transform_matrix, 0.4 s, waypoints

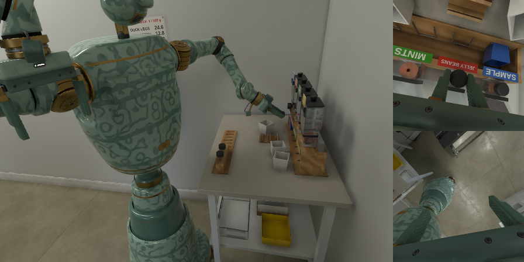R 250 -341 456, 0 0 -100, 0 -100 0, 110. L 389 555 140, 74 33 -58, -41 91 0, 30. Base. Camera 730 -490 610, -58 68 -45, 79 61 -10
right matrix: 1.000 -0.001 -0.003 0.250 -0.001 -1.000 0.001 -0.341 -0.003 -0.001 -1.000 0.456; gripper: 0.110
left matrix: -0.527 -0.412 0.744 0.389 -0.240 0.911 0.334 0.555 -0.815 -0.003 -0.579 0.140; gripper: 0.030
base: 0.000 0.000 0.000

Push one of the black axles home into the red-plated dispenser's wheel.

right matrix: 1.000 -0.001 -0.003 0.249 -0.001 -1.000 0.001 -0.341 -0.003 -0.001 -1.000 0.456
left matrix: -0.526 -0.412 0.744 0.399 -0.240 0.911 0.334 0.560 -0.816 -0.003 -0.578 0.140; gripper: 0.001
